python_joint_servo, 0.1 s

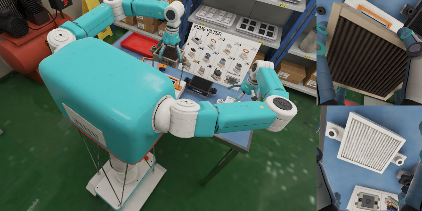R joints 68 66 -69 77 90 -82 -48, 529 -413 115, 1 1 -100, 28 96 1, 126, tips 0 -86 114, 86 0 114, 0 86 114, -87 0 114. L joints 95 26 -64 89 -84 99 73, 420 5 265, 0 -1 -100, 99 -17 0, 110, tips 0 61 126, 73 0 121, 0 -62 124, -74 0 121. Torso joints 454. Base. Camera -266 -366 836, 53 31 -79, 57 -82 6
right.servo_j([1.178, 1.151, -1.201, 1.353, 1.572, -1.423, -0.845])
right.gripper.move(0.126)
right.move_thumb(0.000, -0.086, 0.114)
right.move_index(0.086, 0.000, 0.114)
right.move_middle(0.000, 0.086, 0.114)
right.move_ring(-0.087, 0.000, 0.114)
left.servo_j([1.659, 0.451, -1.125, 1.552, -1.464, 1.723, 1.281])
left.gripper.move(0.110)
left.move_thumb(0.000, 0.061, 0.126)
left.move_index(0.073, 0.000, 0.121)
left.move_middle(0.000, -0.062, 0.124)
left.move_ring(-0.074, 0.000, 0.121)
torso.move(0.454)
base.move(0.000, 0.000, 0.000)

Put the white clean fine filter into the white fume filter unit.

right.servo_j([1.172, 1.147, -1.203, 1.350, 1.567, -1.415, -0.845])
right.move_index(0.087, 0.000, 0.114)
right.move_middle(0.000, 0.087, 0.114)
right.move_ring(-0.086, 0.000, 0.115)
left.servo_j([1.654, 0.465, -1.123, 1.562, -1.463, 1.725, 1.276])
left.gripper.move(0.095)
left.move_thumb(0.000, 0.048, 0.127)
left.move_index(0.051, 0.000, 0.127)
left.move_middle(-0.001, -0.031, 0.124)
left.move_ring(-0.049, 0.000, 0.127)
base.move(0.000, 0.000, 0.001)
